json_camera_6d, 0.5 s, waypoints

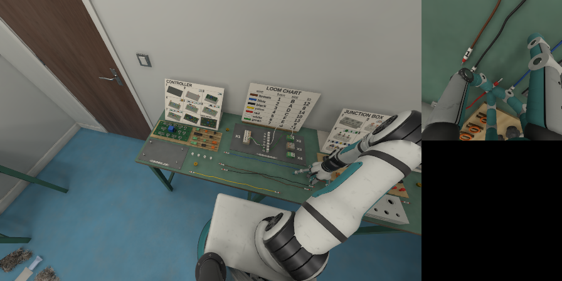R 601 221 914, 0 56 83, 54 -70 47, 4, tips 0 -11 132, 95 -31 142, 5 6 132, -8 9 133, -99 -32 141. Base. Camera 1761, 0 -55 -83
{"arm": {"position": [0.601, 0.221, 0.914], "rotation": [-0.839, -0.450, 0.306, 0.544, -0.698, 0.466], "gripper": 0.004, "thumb": [0.000, -0.011, 0.132], "index": [0.095, -0.031, 0.142], "middle": [0.005, 0.006, 0.132], "ring": [-0.008, 0.009, 0.133], "little": [-0.099, -0.032, 0.141]}, "base": [0.000, 0.000, 0.000]}

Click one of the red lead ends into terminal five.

{"arm": {"position": [0.489, 0.193, 0.930], "rotation": [-0.840, -0.451, 0.302, 0.542, -0.698, 0.468], "gripper": 0.000, "thumb": [0.000, -0.008, 0.130], "index": [0.094, -0.031, 0.143], "middle": [0.003, 0.004, 0.131], "ring": [-0.005, 0.007, 0.131], "little": [-0.102, -0.033, 0.138]}, "base": [0.000, 0.000, 0.000]}
